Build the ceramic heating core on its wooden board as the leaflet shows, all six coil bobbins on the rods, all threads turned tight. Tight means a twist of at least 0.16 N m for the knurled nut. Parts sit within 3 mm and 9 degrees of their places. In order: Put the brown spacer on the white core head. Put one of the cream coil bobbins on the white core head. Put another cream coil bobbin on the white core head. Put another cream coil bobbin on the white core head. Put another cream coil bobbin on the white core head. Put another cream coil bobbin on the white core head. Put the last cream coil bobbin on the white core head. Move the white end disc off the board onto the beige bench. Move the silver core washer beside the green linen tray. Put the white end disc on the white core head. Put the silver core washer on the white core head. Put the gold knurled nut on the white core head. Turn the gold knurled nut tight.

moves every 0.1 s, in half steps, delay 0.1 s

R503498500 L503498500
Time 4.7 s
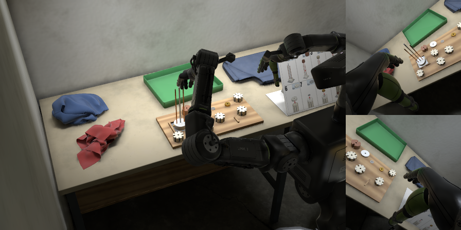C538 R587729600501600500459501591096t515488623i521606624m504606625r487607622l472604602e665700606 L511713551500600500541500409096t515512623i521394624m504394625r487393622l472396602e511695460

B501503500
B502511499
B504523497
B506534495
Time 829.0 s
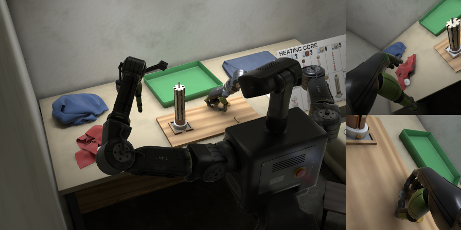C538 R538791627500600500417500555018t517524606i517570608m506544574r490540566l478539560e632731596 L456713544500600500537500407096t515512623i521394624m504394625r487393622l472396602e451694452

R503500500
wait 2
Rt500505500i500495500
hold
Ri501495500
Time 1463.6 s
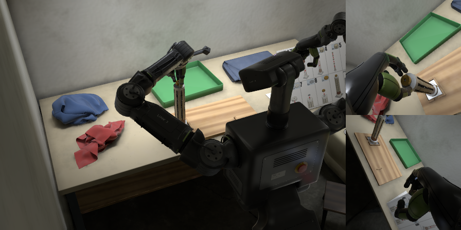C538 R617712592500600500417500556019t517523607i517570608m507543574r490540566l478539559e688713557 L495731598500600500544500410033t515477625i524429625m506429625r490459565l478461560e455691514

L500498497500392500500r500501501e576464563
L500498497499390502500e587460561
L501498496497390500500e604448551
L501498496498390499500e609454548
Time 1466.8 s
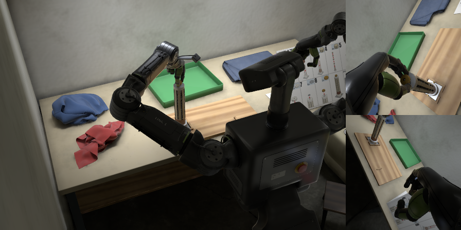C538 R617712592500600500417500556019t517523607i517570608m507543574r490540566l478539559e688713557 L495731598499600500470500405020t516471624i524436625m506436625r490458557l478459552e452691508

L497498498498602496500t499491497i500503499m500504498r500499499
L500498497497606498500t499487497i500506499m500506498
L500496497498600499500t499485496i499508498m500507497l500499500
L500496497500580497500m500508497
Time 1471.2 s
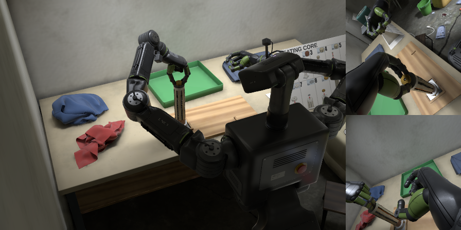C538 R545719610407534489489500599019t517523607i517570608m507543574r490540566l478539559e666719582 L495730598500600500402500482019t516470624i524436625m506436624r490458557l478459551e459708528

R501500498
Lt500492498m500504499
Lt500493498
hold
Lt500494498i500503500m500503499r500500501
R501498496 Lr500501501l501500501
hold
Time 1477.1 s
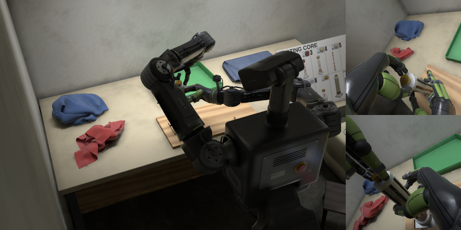C538 R498752599407534489488500599058t515516624i523602626m506575626r490540566l478539559e618744594 L495731598500600500599500485033t515477625i523429625m507429625r490460566l479461559e479677529

Rt500503500m500501500
hold
Rt500506499i500498500m500496499
Rt501518496i500491502m500490497r500501498l501501498
Rt502530491i499485503m500484495r500500497
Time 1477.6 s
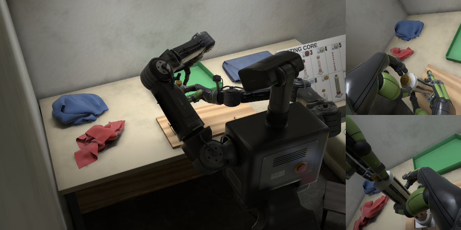C538 R498752599407534489488500599055t515518624i523601626m506576625r490540566l478539559e618744594 L495731597500600500599500485033t515477625i523429625m507429625r490460566l479461559e478677529

Rt503530491i500488502m499484495l501501497
Ri500493500m499481494r500500497
Rt502526492i500497500m499479494r500500497l500500498
Rt502526492i500499499m500477493l500500498 L503500500
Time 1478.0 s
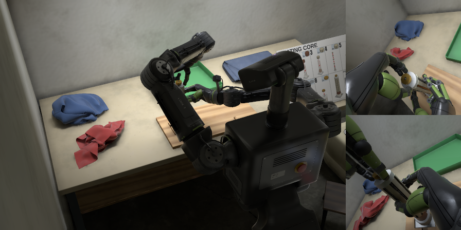C538 R498752598407534489488500599040t516524623i523581629m506578625r490540562l479540556e618744594 L495731597500600500599500485033t515477625i523429625m507429625r490460566l479461559e478678529

Rt502527491i500500499r500500497l500500498
Ri500501499l500501498
hold
Ri500502499r500501498l500501498
Lt500492500i500507500m500507500
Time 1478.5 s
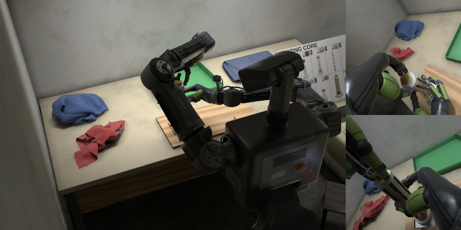C538 R498752599407534489488500599040t516524624i522580629m507577625r490540559l478541553e618744594 L495731598500600500599500485033t515477625i523429625m507429625r490460566l479461559e479678529

L503496500t500487500i500512500m500512500
Ri500502499r500501498l500501498 Li500512500m500512500
Lt501497499i500501499m500500499
L503498500500502500500t502485494i499506496m499504496r500500498l500500498
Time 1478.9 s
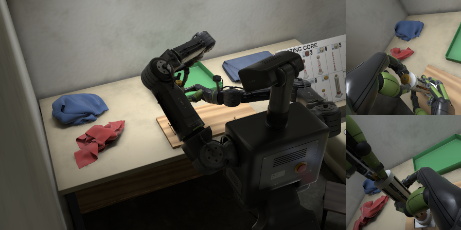C538 R498752598407534489488500599040t516524624i522580629m507577625r490541557l478542551e619744594 L495731598500600500599500485019t515471626i524436627m507437626r490460566l479461559e479678529

Ri500502499r500502499 Lt503473488i498512494m499509494r500500497
Lt502481493i498510497m499507497l501500497
Li498511497m500508497r500500497
L500496497500502500500r500500497l501499498
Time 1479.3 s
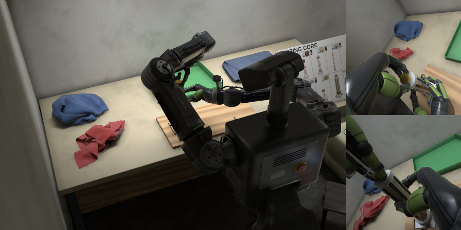C538 R498752599407534489488500599040t516524624i522580629m507577625r490543555l478542550e618744594 L495731598500600500599500484018t515467623i524434625m506436624r490460563l479461557e479678530

Li498512496l500500498
Lr500500497l500500498
hold
L501496498500504500500r500499497l500499498
L501496498500514500500
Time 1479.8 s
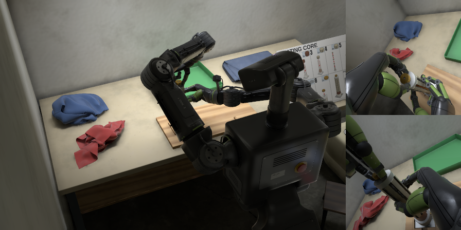C538 R498752599407534489488500599040t516524624i522580629m507577625r490543555l478542550e618744594 L495731598500600500598500482018t515468624i524435625m506436624r490460559l479460554e478678529

L501496498502528501500
L500496497502548501500r499499498l500499498
R500498497 L500496497500560500500
L501496498500554500500e462506467
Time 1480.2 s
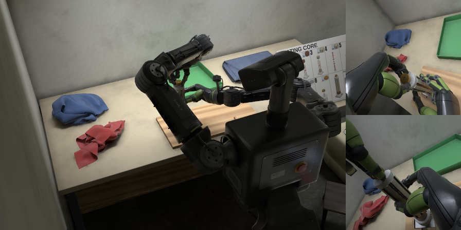C538 R498752599407534489488500599040t516524624i523580629m507577625r490543555l478542550e618744594 L495731598499600500590500457018t516468624i523435625m506436624r490459557l478459552e474678526

Rt501527491i501502499 L501496498500542500500r500498499
L503496500500534500500
L503496500500528500500
L501496498501526498500
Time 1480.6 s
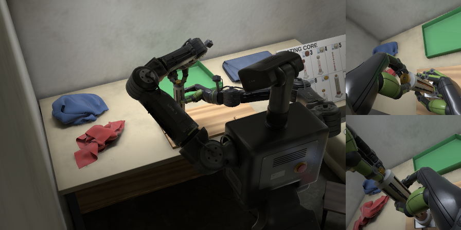C538 R497752599407534489488500599040t516524624i523580629m507577625r490543555l478542550e618744594 L495731598500600500573500432018t516468624i523435625m506436624r490457556l478458551e467680520

L501496498501528498500t500482494
L501496498502528501500
L503496500502526501500
L503496500500526500500
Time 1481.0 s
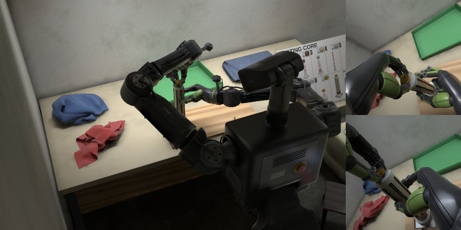C538 R497752599407534489488500599040t516524624i523580629m507577625r490543555l478542550e618744594 L495731598500600500558500418018t515468624i523435625m506436624r490457556l478458551e462682517

L503496500500526500500e486508485
L501496498500526500500
L501496498500528500500
L503496500500528500500
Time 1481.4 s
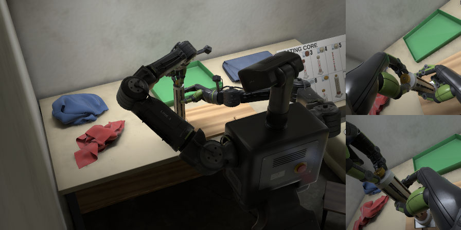C538 R497752599407534489488500599040t516524624i523580629m507577625r490543555l478542550e618744594 L495731598500600500538500407018t515468624i523435625m506436624r490457556l478458551e458685513

L503496500502528501500
L503496500502526501500
L504496498500526500500t501478491i499512496m500509496
L504496498500528500500t501475490i498514496m500510496
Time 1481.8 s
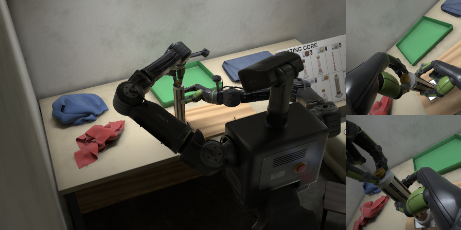C538 R497752599407534489488500599040t516524624i523580629m507577625r490543555l478542550e618744594 L495731598499600500519500402018t515468624i523435625m506437624r490457556l478458551e455689511

L503496500500528500500t501472488i498515495m500511495
L503496500500528500500t501473488e490510493
L503496500501528498500t500471487i498518494m499514494
L504496498501528498500
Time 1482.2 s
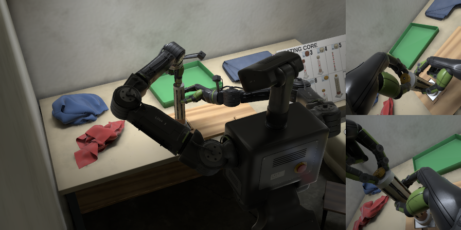C538 R497752599407534489488500599040t516524624i523580629m507577625r490543555l478542550e618744594 L495731598500600500501500400017t517468623i523435625m506437624r490457556l478458551e453691510

L504496498500528500500
L504496498500528500500
L504496501500528500500
L506494499500528500500
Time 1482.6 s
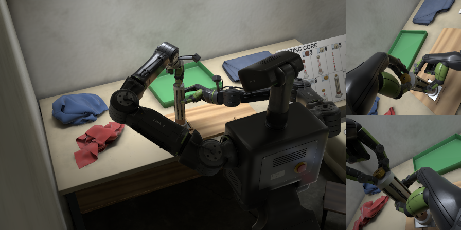C538 R497752598407534489488500599040t516524624i523580629m507577625r490543555l478542550e619744594 L495731598500600500478500402016t519468624i524435625m505439624r490457556l478458551e451695509

L504494498500526500500t496470487m501511495
L504496498500516500500
hold
Lt494470487m500510496
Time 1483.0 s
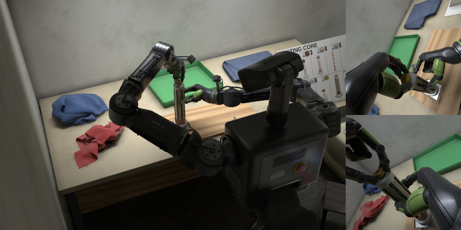C538 R498752598407534489488500599040t515524624i523580629m507577625r490543555l478542550e619744594 L494731598500600500467500406016t515468624i524435625m506440624r490457556l478458551e450697510

hold
Lt500479492i498514496m500506497
Lt501494498i499504499m500502499
Lt502502500i500499500m500499500
Lt501503500i500497500m500497500
Lt501506500i500494500m501494500
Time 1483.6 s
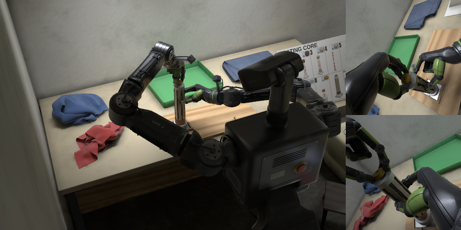C538 R498752598407534489488500599040t515524624i523580629m507577625r490543555l478542550e619744594 L494731598500600500467500406019t514470624i524434626m505439624r490457556l478458551e450697510

Lt501507500i500493500m501491500r500501502l501502503
L504498498t502507501i500497500m501491501r500502506l501502505
Lt501504501m500495501r500502504l500501504
Lt500501501m500499501r500502506l500501502
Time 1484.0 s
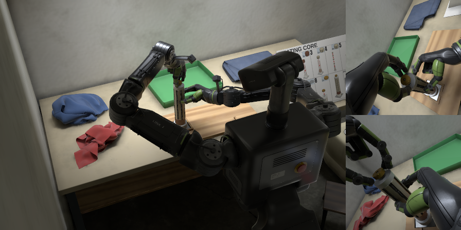C538 R497752598407534489488500599040t515524624i523580629m507577625r490543555l478542550e618744594 L495731598500600500467500406035t515478624i524428626m506429625r490459559l479460554e451697510

L501496498t500499500r500501505l500500502
hold
L503494500
L503494500r500500502l500500502
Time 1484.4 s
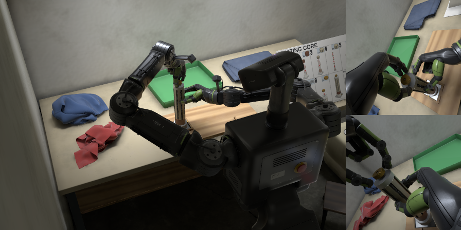C538 R497752598407534489488500599040t515524624i523580629m507577625r490543555l478542550e618744594 L495730598500600500467500406034t515477624i524429626m506429625r490460565l478461557e451696510

L501494498r500500501
hold
Ll501500501
Ll501500501
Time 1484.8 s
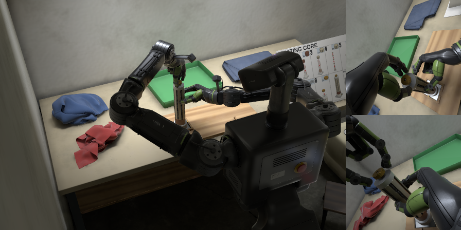C538 R497752598407534489488500599040t515524624i523580629m507577625r490543555l478542550e618744594 L495730598500600500467500406034t515477624i524429626m506429625r490460566l479461559e451696510

L503498500500496500500
L504498498500480500500e505484496
L504498498500458500500
L504498498500434500500
Rt503526492i500502499m499477492 L503498500502422501500
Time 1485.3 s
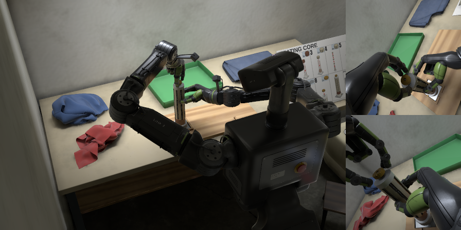C538 R497752598407534489488500599040t515524624i523580629m507577625r490543555l478542550e618744594 L495730598500600500488500401034t515477624i524429626m506429625r490460566l479461559e453691509

L503498500502432501500e531460515
L503498500500452500500
L503502500500474500500
L503504500
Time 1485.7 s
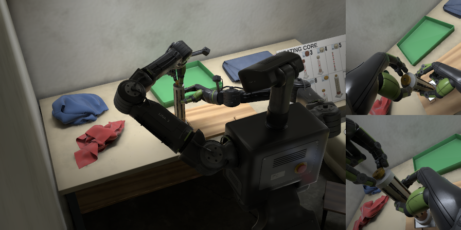C538 R497752598407534489488500599040t516524624i523580629m507577625r490543555l478542550e618744594 L495730598500600500532500405034t515477624i524429626m506429625r490460566l479461559e458685512

L501504498
hold
hold
Lt500499500i500502500m500502500
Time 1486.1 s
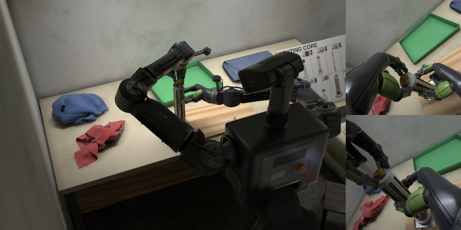C538 R497752598407534489488500599040t516524624i523580629m507577625r490543555l478542550e618744594 L495731598500600500533500406034t515477624i524429626m506429625r490460566l479461559e458686512

L501496498t500488500i500513500m500512500
Lm500512500
Lt500494500i500506500m500505500
L501498498500502500500t501492497i499502498m500503497r500500499l500500499
Lt502478491i498507496m499509494r500500497l500500498
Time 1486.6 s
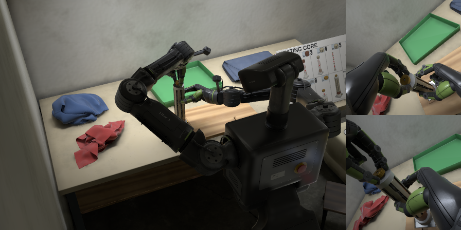C538 R497752598407534489488500599040t516524624i523580629m507577625r490543555l478542550e618744594 L495731598500600500533500406020t515472625i525438626m507436627r490460566l479461559e458686512

Lt503472488i497511495m499512493
Lt502479493i498509497m499510496r500500497l501500497
Rt501527492i500503499 L501496498500502500500t501479493i498511497m500513495r500500497
Ll501499498
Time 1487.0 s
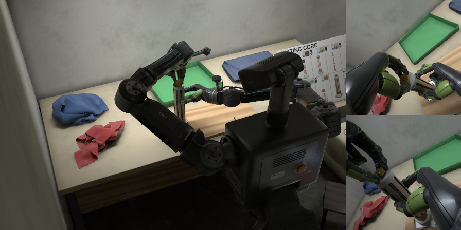C538 R497752599407534489488500599040t516524624i523580629m507577625r490543555l478542550e618744594 L495731598500600500532500405018t516469624i524437625m506436625r490460563l479461556e457686512

Lr500500497l500500498
hold
L501496498500502500500m499512495r500500497l500500498
L501496498500510500500
L501496498502516501500
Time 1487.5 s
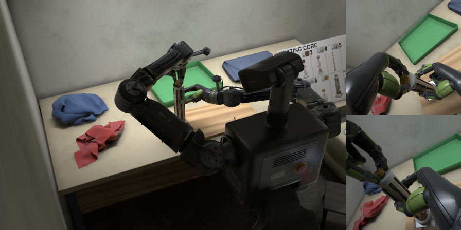C538 R497752598407534489488500599040t516524624i523580629m507577625r490543555l478542550e618744594 L495731598500600500531500405018t516470624i524438625m506436625r490460559l479460554e457686512

L501496498502522501500r500499498l500499498
L501496498500526500500
L501496498500526500500
L501496498500526500500t498475491i498512496m500512495r499499499l500499499
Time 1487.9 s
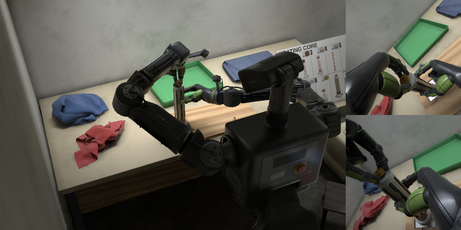C538 R497752599407534489488500599040t516524624i523580629m507577625r490543555l478542550e618744594 L495731598500600500516500401017t517469624i524437625m505437625r490459557l478459552e455689511

L501496498500526500500t498472488i498514495m500514494r499498499
L501496498500526500500t498469486i498516494m500515493e494508495
L504496498500526500500
L504496498500524500500m501514494r500499500
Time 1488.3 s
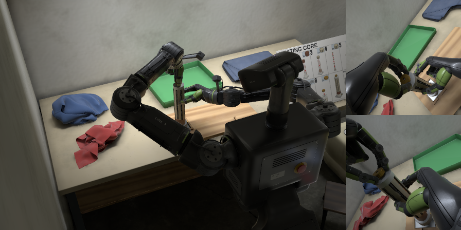C538 R497752599407534489488500599040t516524624i523580629m507577625r490543555l478542550e618744594 L495731598500600500494500400016t518468624i525437625m505438625r490458556l478458551e453692509

L503496500500516500500t497470487
hold
hold
L504496498500508500500t494470487m499513494
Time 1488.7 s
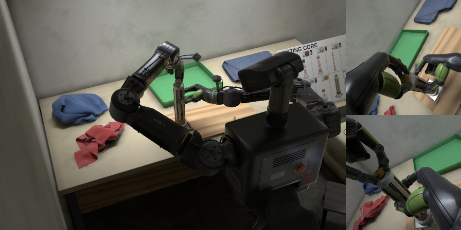C538 R497752598407534489488500599040t516524624i523580629m507577625r490543555l478542550e618744594 L494731598500600500485500401016t520469624i525437625m506439625r490457556l478458551e452693509

L504496498500514500500
L504496498500518500500
L504496498500518500500t493470487
hold
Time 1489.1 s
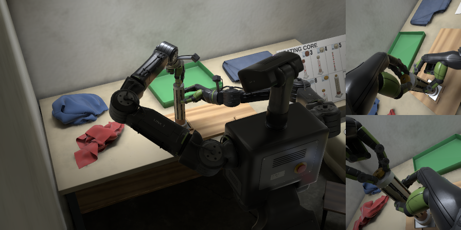C538 R497752599407534489488500599040t516524624i523580629m507577625r490543555l478542550e618744594 L495731598500600500476500403015t520468624i525438625m504439625r490457556l478458551e451695509

hold
Lt491471486
Rt500526492i501502499
Lt497479492i497511496m501511495
Lt497492498i499504499m501504499
Lt500501500i500499500m500499500
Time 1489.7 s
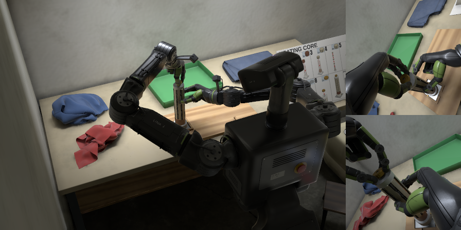C538 R497752599407534489488500599040t516524624i523580629m507577625r490543555l478542550e618744594 L495731598500600500474500403015t519467624i525438625m504438625r490457556l478458551e451695509

Lt499503500i500497500m500497500
Lt499504500i500495500m500495500
Lt497508500i499492500m501491500r500502503l500502504
Lt495508500i499494500m502492500r500502506l500501503
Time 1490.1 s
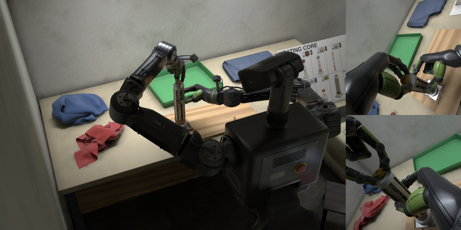C538 R497752598407534489488500599040t516524624i523580629m507577625r490543555l478542550e618744594 L495731598500600500473500404023t520472624i525434625m504434625r490457556l478458551e451695509

Lt496505500i499497500m502496500r500501504l501502506
Lr500500502
L501498498t499499500r500500502l500500503
L501496498l500500502
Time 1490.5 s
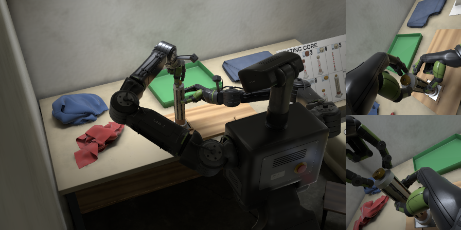C538 R497752598407534489488500599040t516524624i523580629m507577625r490543555l478542550e618744594 L495731598500600500473500404035t516478624i524429625m506429625r490459561l479461557e451695510

L501494498r500500502l500500502
L501492498r500500502
Lr500500502
L503496500r500500502l501500501
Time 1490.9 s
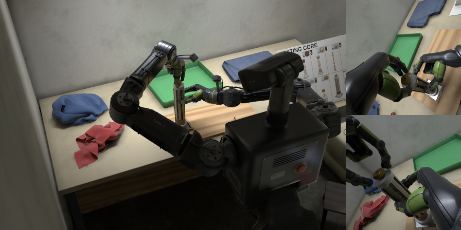C538 R497752598407534489488500599040t516524624i523580629m507577625r490543555l478542550e618744594 L495730598500600500473500404033t515477624i524429625m506429625r490459564l478461559e451695509

hold
Lr500501501
L501498498500498500500r500501501
L501498498500486500500
L501498498500472500500
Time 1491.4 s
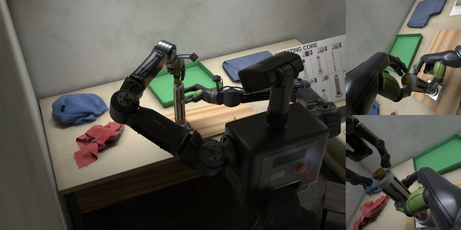C538 R497752598407534489488500599040t516524624i523580629m507577625r490543555l478542550e618744594 L495730598500600500474500404033t515477624i524429625m506429625r490460566l479461559e451695510

L503498500502454501500e513470499
L503498500502442501500
L504496498502446501500
Rt502527492i500503499 L504498498500460500500
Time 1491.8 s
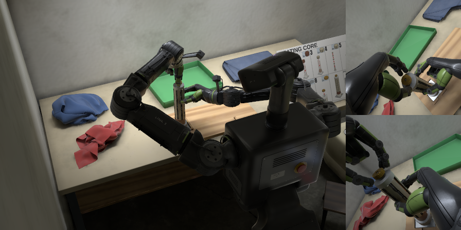C538 R497752598407534489488500599040t515524624i523580629m507577625r490543555l478542550e618744594 L495730598500600500510500401033t515477624i524429625m506429625r490460566l479461559e455688510

L503502500500480500500
L501506498
L501504498
L501500498500500500500
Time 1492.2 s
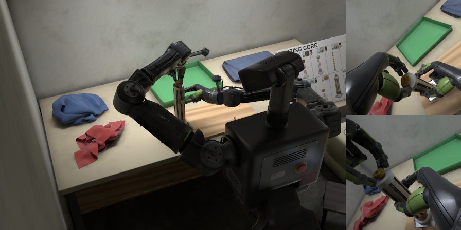C538 R497752598407534489488500599040t516524624i523580629m507577625r490543555l478542550e618744594 L495731598500600500523500403033t515477624i524429625m506429625r490460566l479461559e456687511

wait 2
Lt500496500i500505500m500505500
L503500500
Lt500496500m500505500
L501498498500502500500t500496500i499505500m500505500
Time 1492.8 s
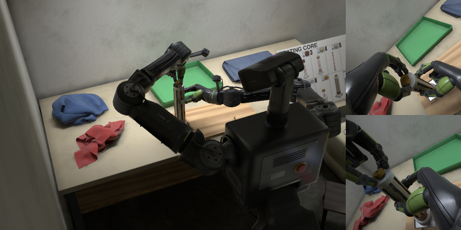C538 R497752598407534489488500599040t516524624i523580629m507577625r490543555l478542550e618744594 L495731598500600500523500403026t515474624i524433625m506433625r490460566l479461559e456687511

Li500505500m500505500
Lt500497500i500505500m500505500
Lt500495499i500502499m500503499
L503498500500502500500t501482494i498507497m500508496r500499498l500500498
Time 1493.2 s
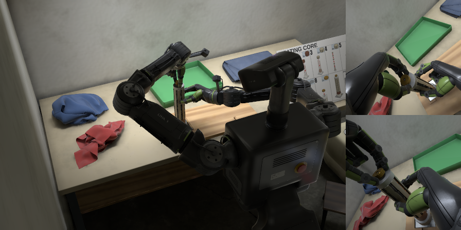C538 R497752598407534489488500599040t516523624i523580629m507577625r490543555l478542550e618744594 L495731598500600500522500403021t515473625i524437626m506437626r490460566l479461559e456687511

Lt503470488i497513495m499513493r500500497
Lt504468487i497515495m499515493l501500497
Lt504469487i498516495m499516493r500500497
L501496498500502500500r500500497l501500498
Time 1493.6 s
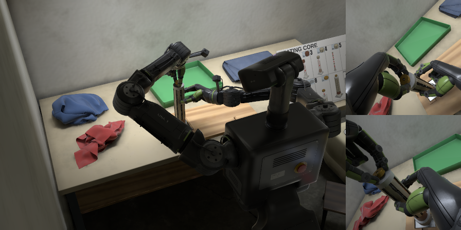C538 R497752599407534489488500599040t516524624i523580629m507577625r490543555l478542550e618744594 L495731598500600500521500402017t515470624i523438625m505437625r490460563l479461557e456688511

L501496498500510500500i498516494l500500498
L501498498500518500500r500500497l500500498
L501496498500524500500
L501496498500526500500r500499497l500499498e492508494
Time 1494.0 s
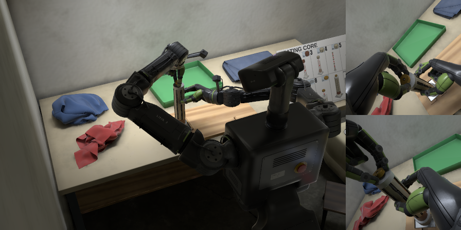C538 R497752599407534489488500599040t516524624i523580629m507577625r490543555l478542550e618744594 L495731598500600500510500400016t516469624i525438625m505438625r490460560l479461554e454690510

L501496498500528500500
L504496498500528500500
L504496498500528500500t500469487r500499498l500499498
L503496500500526500500
